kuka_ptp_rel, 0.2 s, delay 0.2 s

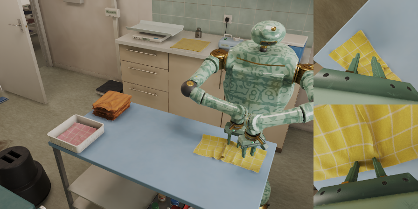R joints 86 17 -102 107 -135 95 65, 382 -20 14, 0 0 -100, 0 -100 0, 40. L joints 98 20 -103 84 -111 94 74, 506 78 77, -10 -2 -99, 64 -77 -5, 34. Torso joints 300. Base. Camera 1611 196 1001, -74 -42 -52, -49 87 -2

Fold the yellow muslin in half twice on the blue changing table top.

L: PTP_REL {A1 -0.39, A2 4.81, A3 0.48, A4 8.69, A5 -3.46, A6 -0.51, A7 12.45}
